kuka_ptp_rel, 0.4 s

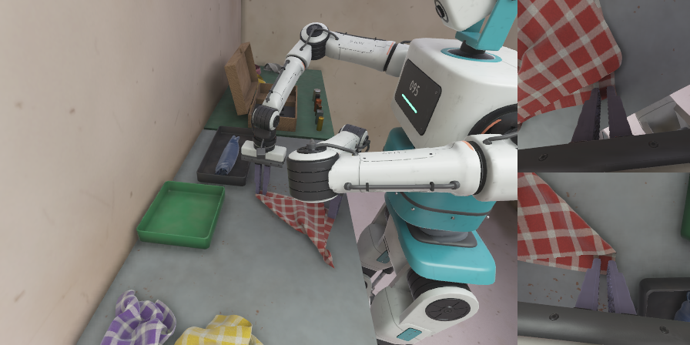R joints 97 23 -126 93 95 -57 -14, 460 -125 14, 0 0 -100, 99 -17 0, 12. L joints 77 -1 -108 112 -109 78 95, 231 -54 14, 0 0 -100, -39 -92 0, 11. Torso joints 388. Base. Camera 409 623 624, 7 -81 -58, -99 -11 4

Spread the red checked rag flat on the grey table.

R: PTP_REL {A1 0.18, A2 0.20, A3 -0.14, A4 1.02, A5 -0.55, A6 0.22, A7 0.94}
R: GRIP(1.6)
L: PTP_REL {A1 0.13, A2 0.48, A3 -0.12, A4 0.51, A5 -0.23, A6 0.00, A7 0.06}
L: GRIP(2.5)
